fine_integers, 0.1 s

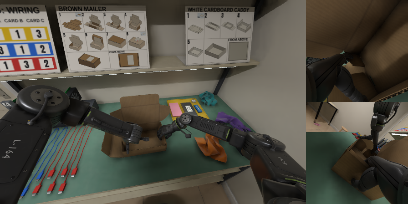R 467 -127 31, 0 20 -98, 2 98 20, 13, tips 13 30 102, 17 54 104, 3 56 104, -11 62 102, -23 57 92. L 454 100 61, -18 34 -92, -97 -18 13, 81, tips 13 30 90, 20 -109 91, 3 -109 92, -11 -110 89, -25 -104 72. Base. Head -8 40. Camera 137 -13 629, 75 -11 -65, -14 -99 0
46727,-12722,3088,252,31238,3156,1251,1333,3014,10228,1737,5429,10433,349,5622,10417,-1080,6166,10191,-2336,5704,9206,45382,10040,6146,-22498,19103,5498,8060,1253,3012,9031,1981,-10853,9117,287,-10932,9189,-1076,-10982,8947,-2529,-10353,7194,0,0,0,-1447,7035

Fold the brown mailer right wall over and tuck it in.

46748,-12787,3029,290,31249,3200,0,1343,3503,10127,1748,4977,10330,349,5422,10417,-1083,6146,10193,-2332,5534,9206,45385,10131,5886,-22452,19012,5629,8060,1464,2741,9262,-213,-10330,8967,2287,-10484,9161,-1069,-10999,8936,-2550,-10414,7073,-1,-10,-2,-1447,7035
